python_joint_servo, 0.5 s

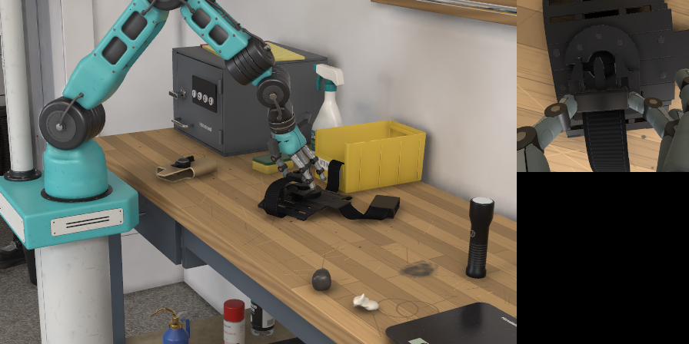R joints 43 33 109 -19 27 39, 444 -269 79, 32 10 -94, 31 -95 1, 39, tips 0 -28 121, 19 65 122, 0 25 123, -19 65 122. Camera -537 -1848 667, 47 83 -30, 87 -49 1
arm.servo_j([0.748, 0.571, 1.897, -0.332, 0.472, 0.683])
arm.gripper.move(0.039)
arm.move_thumb(0.000, -0.028, 0.121)
arm.move_index(0.019, 0.065, 0.122)
arm.move_middle(0.000, 0.025, 0.123)
arm.move_ring(-0.019, 0.065, 0.122)

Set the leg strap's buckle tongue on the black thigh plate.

arm.servo_j([0.743, 0.614, 1.893, -0.327, 0.437, 0.666])
arm.gripper.move(0.025)
arm.move_thumb(0.000, 0.001, 0.111)
arm.move_middle(0.000, -0.015, 0.102)
